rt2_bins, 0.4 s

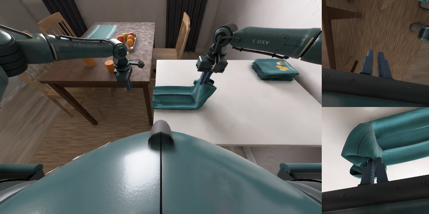R 525 -207 911, 0 7 -100, 1 100 7, 7. L 545 175 852, 0 1 -100, -100 5 0, 12. Base. Head 0 54. Camera 102 0 1285, 58 0 -81, 0 -100 0

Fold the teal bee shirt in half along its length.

0 129 149 134 117 128 128 240 128 128 128 128 128 128 228 128 128 128 128 128
